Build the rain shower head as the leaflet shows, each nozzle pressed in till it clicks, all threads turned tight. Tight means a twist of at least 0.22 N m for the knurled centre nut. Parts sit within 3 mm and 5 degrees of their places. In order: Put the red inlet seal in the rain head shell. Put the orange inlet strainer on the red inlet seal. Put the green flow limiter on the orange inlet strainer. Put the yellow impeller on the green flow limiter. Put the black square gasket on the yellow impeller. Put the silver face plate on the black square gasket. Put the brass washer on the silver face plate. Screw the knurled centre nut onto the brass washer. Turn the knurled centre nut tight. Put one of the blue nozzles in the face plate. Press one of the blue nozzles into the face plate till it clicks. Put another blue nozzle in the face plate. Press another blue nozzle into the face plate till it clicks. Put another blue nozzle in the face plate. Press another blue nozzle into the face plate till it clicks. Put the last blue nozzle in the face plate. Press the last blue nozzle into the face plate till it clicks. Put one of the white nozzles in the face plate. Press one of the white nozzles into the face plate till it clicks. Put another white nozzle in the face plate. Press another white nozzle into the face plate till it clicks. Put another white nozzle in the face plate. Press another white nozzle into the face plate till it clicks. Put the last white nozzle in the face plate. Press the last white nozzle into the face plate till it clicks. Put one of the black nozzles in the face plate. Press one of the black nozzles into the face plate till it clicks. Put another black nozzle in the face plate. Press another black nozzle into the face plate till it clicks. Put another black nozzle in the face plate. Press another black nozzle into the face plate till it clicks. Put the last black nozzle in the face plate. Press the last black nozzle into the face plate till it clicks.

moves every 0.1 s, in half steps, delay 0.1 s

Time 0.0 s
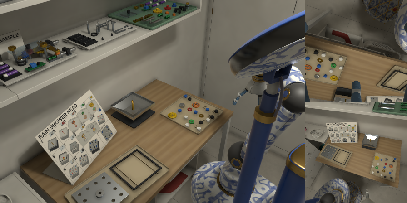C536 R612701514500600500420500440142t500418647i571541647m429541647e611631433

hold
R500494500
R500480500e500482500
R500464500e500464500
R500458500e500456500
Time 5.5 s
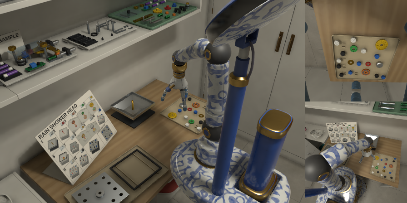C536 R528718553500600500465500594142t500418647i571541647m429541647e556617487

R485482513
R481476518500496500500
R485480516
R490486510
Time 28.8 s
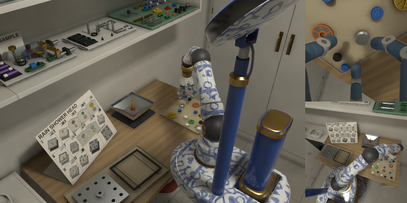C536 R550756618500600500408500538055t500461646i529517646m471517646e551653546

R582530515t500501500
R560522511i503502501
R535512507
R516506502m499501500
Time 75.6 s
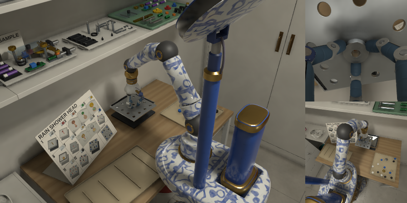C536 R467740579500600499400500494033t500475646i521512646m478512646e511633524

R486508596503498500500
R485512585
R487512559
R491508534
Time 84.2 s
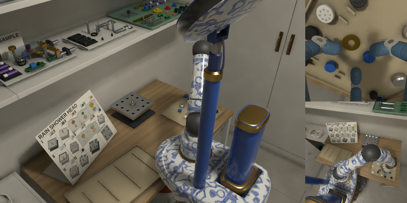C536 R569769593500600500415500553043t500469633i525515632m475514633e553642546

Rt500503498i497499499m503499499
Rt500501500i504502502m496502502
R500500500500502500500t500501500
R500502500500504500500
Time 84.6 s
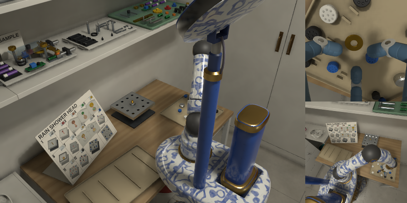C536 R570769593500600500416500554037t500471632i522513631m478513631e553642546

R502506501500508500500
R503514502500516500500i501501500
R505520504500522500500
R505524504500520500500
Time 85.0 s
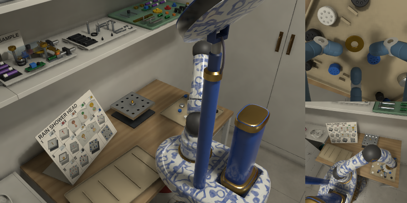C536 R570771594500600500420500560042t500471632i525514633m475514632e553644547

R503526502500516500500
R502526501
R500524500t500504500i498499500m502499500
R500514500t500509500i493496500m507496500
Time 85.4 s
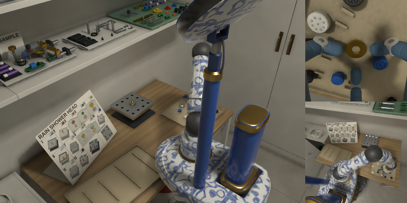C536 R571776594500600500427500568043t500471633i526515633m475514632e553648550

R500506500t500501500i499499500m501500500
Rt500502499i496498498m504498498
R500500500t500502500i497498500m503498500
Ri496498500
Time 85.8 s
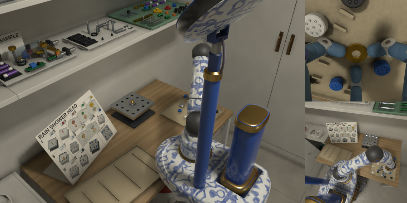C536 R571779594500600500427500568034t500475632i522513632m478513632e554649551

R500502500t500503501i497498501m503498501
Rt500504500i496498500m503498500
Rt500500499i499499499m501500499
Rt500502498i496497497m504498497
Ri495497497
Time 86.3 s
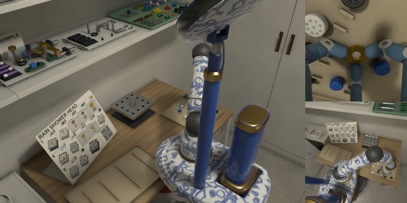C536 R571779594500600500427500568028t500478633i519511633m481511633e554649551

R500498500
R500488500
R496476499t500501499i497498499m503499499
R474464500
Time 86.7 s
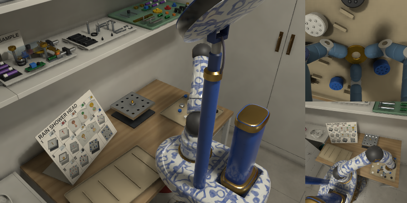C536 R571778594500600500427500568028t500478632i519511632m481510632e554648551

R449456504498498499500t500502499
R422460506i497499498
R405468508500498500500
R399472506500496500500
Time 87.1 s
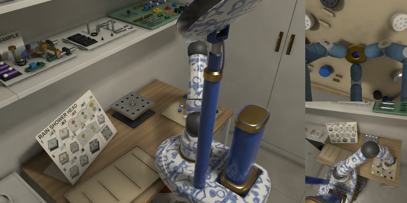C536 R560769595501600500426501568028t500477632i519511633m482511632e546643547

R398472504
R400470508499498502500e442490483
R398472507499498502500
R398472507500498500500
